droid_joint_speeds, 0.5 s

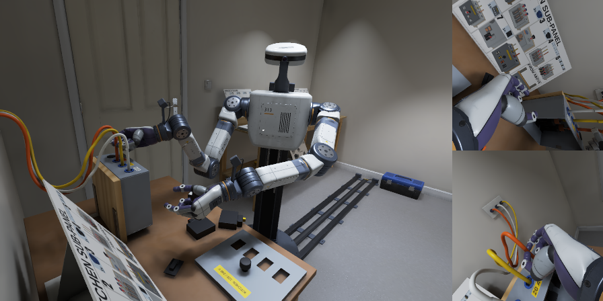R joints 35 12 8 104 141 77 -73, 648 -481 264, 91 -27 -32, -28 -96 0, 0, tips 17 37 106, 19 54 108, 7 45 62, -10 43 56, -22 42 51. L joints 68 -6 -72 44 95 -17 71, 708 -250 161, -4 -100 -4, -92 2 39, 26, tips 15 -19 125, 15 -75 125, 6 -43 74, -10 -40 66, -22 -39 59. Torso joints 636. Base. Camera 1222 20 497, -92 -22 -32, -25 97 4

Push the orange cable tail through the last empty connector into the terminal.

[-0.01, -0.01, 0.00, -0.03, 0.00, 0.02, -0.01, 1.00, 0.000, 0.001, -0.002, 0.000, 0.000, 0.000, 0.000, 0.000, 0.000, 0.000, 0.000, 0.000, 0.000, 0.000, 0.000, 0.00, -0.02, 0.02, -0.03, 0.02, -0.01, -0.04, 0.73, 0.000, 0.000, 0.000, 0.000, 0.000, 0.000, 0.000, 0.000, 0.000, 0.000, 0.000, 0.000, 0.000, 0.000, 0.000, -0.001, 0.000, 0.000, 0.000]
